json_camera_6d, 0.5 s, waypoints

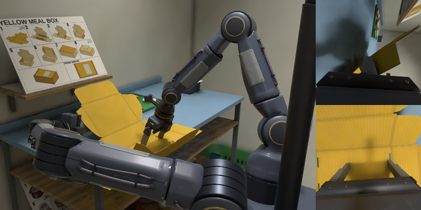R -22 138 1212, -32 81 50, 58 -25 78, 110. L -256 86 1136, 41 1 91, 14 -99 -5, 0. Base. Camera 1346, 1 -95 -31
{"right": {"position": [-0.022, 0.138, 1.212], "rotation": [-0.752, -0.534, 0.385, 0.576, -0.251, 0.778], "gripper": 0.110}, "left": {"position": [-0.256, 0.086, 1.136], "rotation": [-0.900, -0.148, 0.410, 0.139, -0.989, -0.051], "gripper": 0.000}, "base": [0.000, 0.000, 0.000]}

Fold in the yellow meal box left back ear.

{"right": {"position": [-0.022, 0.148, 1.213], "rotation": [-0.759, -0.518, 0.394, 0.575, -0.251, 0.779], "gripper": 0.110}, "left": {"position": [-0.180, 0.065, 1.071], "rotation": [-0.858, -0.171, 0.485, 0.136, -0.985, -0.108], "gripper": 0.000}, "base": [0.000, 0.001, 0.000]}
